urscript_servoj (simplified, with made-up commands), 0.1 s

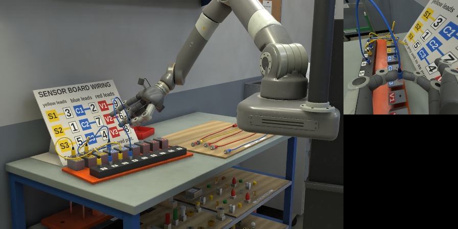R joints 48 49 23 105 42 50 -59, 640 -83 135, 43 65 -63, 83 -55 0, 7, tips 0 -18 157, 30 95 176, 0 12 160, -30 95 176. Torso joints 866. Base. Camera -159 1385 506, 38 -90 -20, -92 -39 1
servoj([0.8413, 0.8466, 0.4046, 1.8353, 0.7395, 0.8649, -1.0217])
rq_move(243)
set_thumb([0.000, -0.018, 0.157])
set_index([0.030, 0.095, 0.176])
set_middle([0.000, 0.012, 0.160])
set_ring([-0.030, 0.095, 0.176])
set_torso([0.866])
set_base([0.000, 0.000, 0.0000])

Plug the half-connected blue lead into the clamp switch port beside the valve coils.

servoj([0.9313, 0.9544, 0.5048, 1.8640, 0.9009, 0.8295, -1.1875])
rq_move(255)
set_thumb([0.000, -0.009, 0.152])
set_middle([0.000, -0.002, 0.151])
set_base([0.000, 0.000, -0.0001])
